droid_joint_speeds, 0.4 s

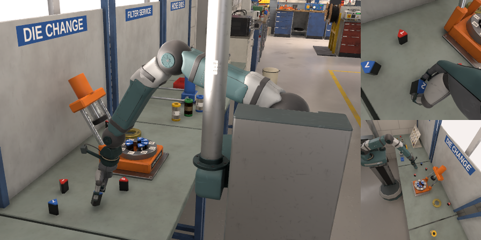R joints -81 64 85 18 70, 117 592 46, -56 7 -83, 80 29 -52, 15, tips 15 27 123, 16 68 125, 6 44 63. Torso joints 818. Base. Camera -873 52 754, 91 23 -35, 25 -97 3

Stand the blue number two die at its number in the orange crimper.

[-0.04, -0.02, 0.05, -0.34, -1.69, 1.00, 0.000, 0.000, 0.000, 0.000, 0.000, 0.000, 0.000, 0.000, 0.000, 0.000, 0.000, 0.000, 0.000]
